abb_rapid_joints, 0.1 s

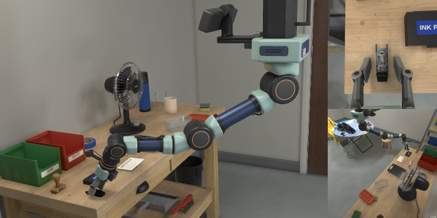R joints -37 58 38 -19 -71 38, 621 375 844, 52 1 -86, 1 -100 0, 47. Torso joints 167. Base. Camera -328 1492 1574, 47 -84 -28, -88 -47 -6
MoveAbsJ [-36.7,57.7,38.1,-18.8,-70.6,38.3], vmax, fine, tool0;
g_MoveTo 47.4;
Set_torso [166.5];
Set_base [0.0,0.0,0.0];

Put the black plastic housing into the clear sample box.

g_MoveTo 18.3;
Set_base [-0.2,0.0,0.0];
